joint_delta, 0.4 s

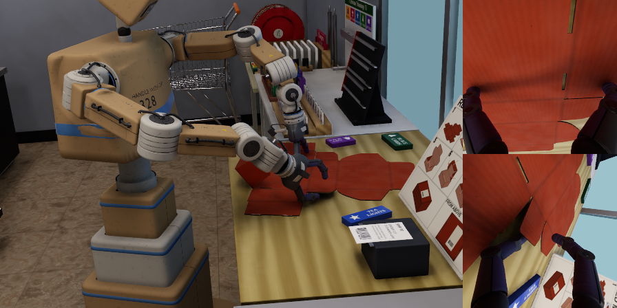R joints 78 32 -89 72 -29 8 71, 593 -114 40, 44 66 -61, 34 50 80, 40, tips 0 -28 146, 0 28 147. L joints 98 2 -115 62 -66 8 65, 509 128 -3, 15 0 -99, -4 100 0, 126, tips 0 101 126, 0 -102 129. Torso joints 425. Base. Camera 807 -1560 669, -28 90 -34, 96 27 -7

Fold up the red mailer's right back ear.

R566424487425432587475499t500501500i500500500 L495473485476489503498500t500506493i500502502 B500500500
